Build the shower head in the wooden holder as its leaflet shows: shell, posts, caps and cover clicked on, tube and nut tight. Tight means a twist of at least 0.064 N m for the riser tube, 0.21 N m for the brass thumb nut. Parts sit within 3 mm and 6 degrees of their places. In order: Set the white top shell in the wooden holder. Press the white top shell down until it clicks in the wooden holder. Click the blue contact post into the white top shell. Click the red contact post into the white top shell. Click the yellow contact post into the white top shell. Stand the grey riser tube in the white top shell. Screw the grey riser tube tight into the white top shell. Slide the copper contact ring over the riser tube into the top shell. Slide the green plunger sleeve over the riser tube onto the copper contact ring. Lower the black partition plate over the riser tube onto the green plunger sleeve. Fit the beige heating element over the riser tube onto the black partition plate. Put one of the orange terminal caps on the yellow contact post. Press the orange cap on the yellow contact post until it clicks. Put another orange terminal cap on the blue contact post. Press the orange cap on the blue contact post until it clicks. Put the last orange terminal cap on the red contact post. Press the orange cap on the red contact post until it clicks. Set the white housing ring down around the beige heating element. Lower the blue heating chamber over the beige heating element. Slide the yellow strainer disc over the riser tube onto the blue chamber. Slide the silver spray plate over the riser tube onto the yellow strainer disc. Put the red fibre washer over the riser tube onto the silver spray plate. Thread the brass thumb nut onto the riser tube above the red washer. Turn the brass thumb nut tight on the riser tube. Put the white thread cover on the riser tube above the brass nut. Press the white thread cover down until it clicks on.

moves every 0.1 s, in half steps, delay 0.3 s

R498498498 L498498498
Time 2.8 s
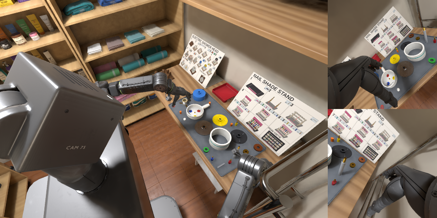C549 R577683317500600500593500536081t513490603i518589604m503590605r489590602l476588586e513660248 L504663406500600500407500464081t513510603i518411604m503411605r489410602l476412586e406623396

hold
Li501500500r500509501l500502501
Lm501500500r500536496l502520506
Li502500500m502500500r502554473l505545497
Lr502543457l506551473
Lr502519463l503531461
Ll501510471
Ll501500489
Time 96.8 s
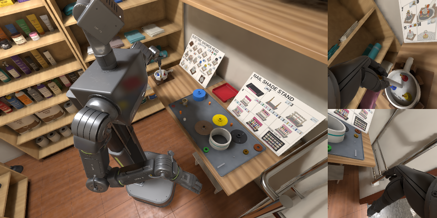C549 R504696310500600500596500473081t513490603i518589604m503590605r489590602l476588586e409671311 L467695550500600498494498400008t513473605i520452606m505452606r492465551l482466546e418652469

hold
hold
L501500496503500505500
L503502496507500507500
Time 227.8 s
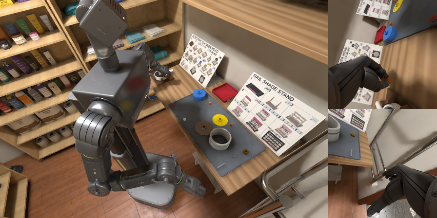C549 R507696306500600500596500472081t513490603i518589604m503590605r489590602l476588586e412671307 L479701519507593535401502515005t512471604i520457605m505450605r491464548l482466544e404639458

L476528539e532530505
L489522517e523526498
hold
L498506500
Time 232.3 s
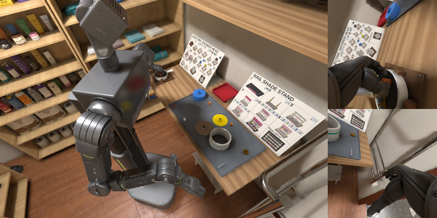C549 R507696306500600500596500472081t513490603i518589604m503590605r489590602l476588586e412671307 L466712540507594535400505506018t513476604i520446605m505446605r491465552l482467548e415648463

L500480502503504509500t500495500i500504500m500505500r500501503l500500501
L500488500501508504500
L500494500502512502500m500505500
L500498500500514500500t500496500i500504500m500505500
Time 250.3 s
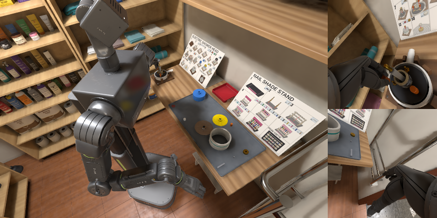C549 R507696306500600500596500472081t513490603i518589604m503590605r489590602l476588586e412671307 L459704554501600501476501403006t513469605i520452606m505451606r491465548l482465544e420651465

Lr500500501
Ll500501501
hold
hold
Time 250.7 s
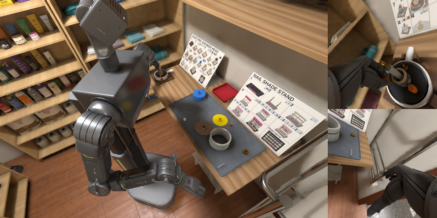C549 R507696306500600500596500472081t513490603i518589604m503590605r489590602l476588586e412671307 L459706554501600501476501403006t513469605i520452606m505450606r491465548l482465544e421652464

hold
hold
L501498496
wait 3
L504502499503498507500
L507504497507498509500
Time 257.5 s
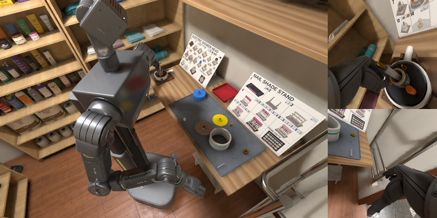C549 R507696306500600500596500472081t513490603i518589604m503590605r489590602l476588586e412671307 L460708554500600500478500403014t513474604i520449605m505447605r492466554l482466548e422652465

L500504498
L500510498l501501501
L500518498
L500522498
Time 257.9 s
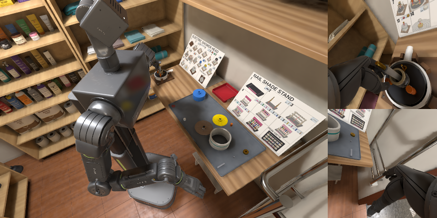C549 R507696306500600500596500472081t513490603i518589604m503590605r489590602l476588586e412671307 L460708555500600500478500403018t513476604i520445605m505445605r492466555l482466549e422652465

L500518498
hold
hold
L500500498
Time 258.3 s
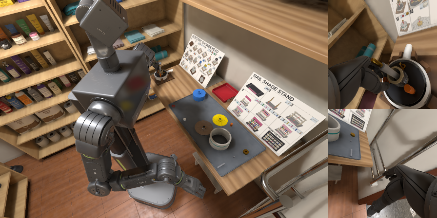C549 R507696306500600500596500472081t513490603i518589604m503590605r489590602l476588586e412671307 L460711554500600500478500403018t513476604i520445605m505445605r492466555l482467550e423653465

Lt500495500i500505500m500505500
hold
Lt500495500i499505500m500505500
Lt500496500i499505500m500501500
Lt500499500i500505500
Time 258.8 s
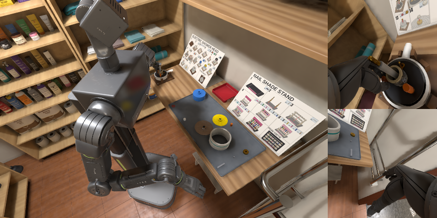C549 R507696306500600500596500472081t513490603i518589604m503590605r489590602l476588586e412671307 L460712554500600500478500403014t513474604i520448605m505448605r492466555l482467550e424653465

Lt500501500i500505500
Lt500495499i500502499m500503499
Lt501489497i499503498m500506498r500500499l500500499
Lt501486495i498505497m500507497r500500497l500500498
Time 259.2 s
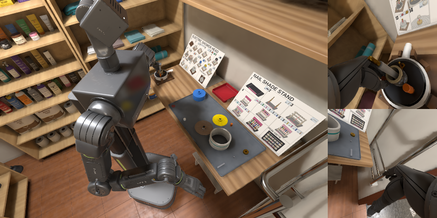C549 R507696306500600500596500472081t513490603i518589604m503590605r489590602l476588586e412671307 L460712554500600500478500403008t513472605i520452606m505449606r492466555l482467550e424653465

hold
L500496500t501487496i499506498m500508497l501500498
L500492500r500500498l501500498
L500488500t500487496i499506498r500500498
Lt500486495r500500498l500500498
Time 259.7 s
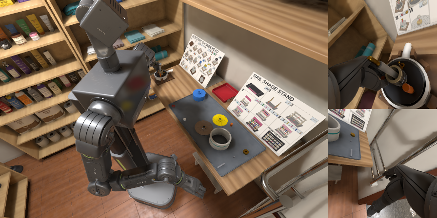C549 R507696306500600500596500472081t513490603i518589604m503590605r489590602l476588586e412671307 L460712554500600500478500403005t513469604i520453605m505450605r492466553l482467548e424653465

Lt500485494m499508496r500500498l500500498
Lr500500498
Lr500500498l500499498
hold
Lt499489496i499504498m500506497
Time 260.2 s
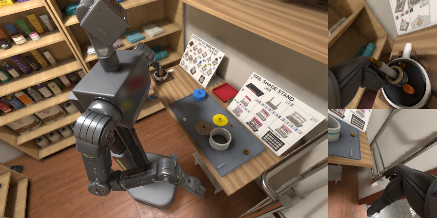C549 R507696306500600500596500472081t513490603i518589604m503590605r489590602l476588586e412671307 L460712555500600499478499403005t514470605i520454605m505450606r492466550l483467545e424653465

Lt500496499i500501500m500502499l500501501
Lt500501500i500499500m500499500r500500501
Lt500501500i500499500m500499500
Lt500501500i500498500m500498500
Lt500501500i500497500m500498500
Lt500505500i500493500m500495500r500500501l500500501
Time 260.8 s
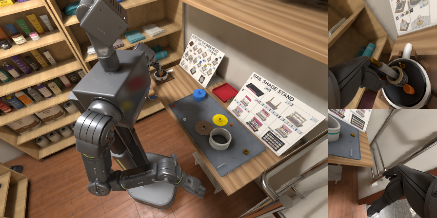C549 R507696306500600500596500472081t513490603i518589604m503590605r489590602l476588586e412671307 L460712555500600500478500403008t514472605i520453605m505449606r492466548l482467544e423653465

Lt499505499m500496499r500500502
Lt499503499i500495500r500501503l500499503
Lr500500502l500500503
L499496496r500500502l500500503
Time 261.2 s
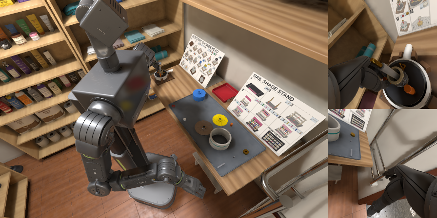C549 R507696306500600500596500472081t513490603i518589604m503590605r489590602l476588586e412671307 L460711555500600500478500403013t514474605i520450605m505446606r492466549l482467545e423653465

L500478498r500500502
L500452498m500501500
L503416496500502500500r500500502l500500501
L509386491500504502500
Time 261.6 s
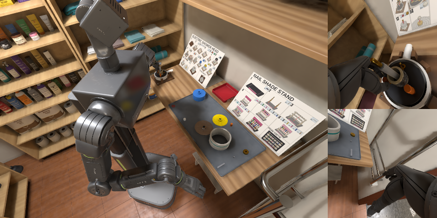C549 R507696306500600500596500472081t513490603i518589604m503590605r489590602l476588586e412671307 L460711555500600500478500403020t513477604i520445605m505444605r492466553l482467549e423653465

L535368473500514502500
L565370450500524502500t500502500i499498500m500498500
L595390426501536504500
L614416407501544504500i500499500
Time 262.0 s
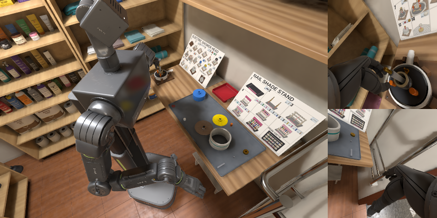C549 R507696306500600500596500472081t513490603i518589604m503590605r489590602l476588586e412671307 L461697554500600500476500403020t513477604i520445605m505445605r492467555l482467550e418648466

L629442393501550506500e498486514
L634460386501554506500
L635476380501556504500
L633486378501556504500
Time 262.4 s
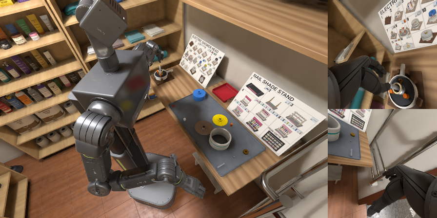C549 R507696306500600500596500472081t513490603i518589604m503590605r489590602l476588586e412671307 L476679542497600502457500410023t513479604i520443605m505443605r492467555l482467550e415645467

L632494373503558505500
L630498371503558505500
L626504368504558503500
L625510366504556503500e565508539
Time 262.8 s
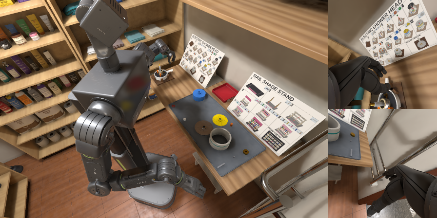C549 R507696306500600500596500472081t513490603i518589604m503590605r489590602l476588586e412671307 L498675523494600505432500427023t513479604i520443605m505443605r492467555l482467550e420645471

L621514365504556501500
L617518363504556501500
L614522360506558501500
L610524358506558501500
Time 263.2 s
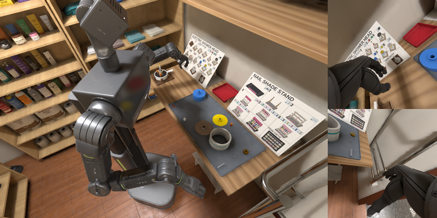C549 R507696306500600500596500472081t513490603i518589604m503590605r489590602l476588586e412671307 L520676502494599510412500453023t513479604i520443605m505443605r492467555l482467550e430647478

L606528357506556501500
L604530357504556499500
L600534354504556499500
L596536353505556497500
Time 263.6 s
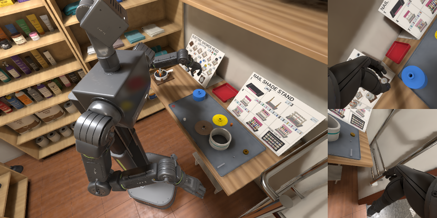C549 R507696306500600500596500472081t513490603i518589604m503590605r489590602l476588586e412671307 L537679482496599515402499480023t513479604i520443605m505443605r492467555l482467550e442648482

L593540353505556497500
L589544352505556497500
L585548352505554497500
L583552351505554495500
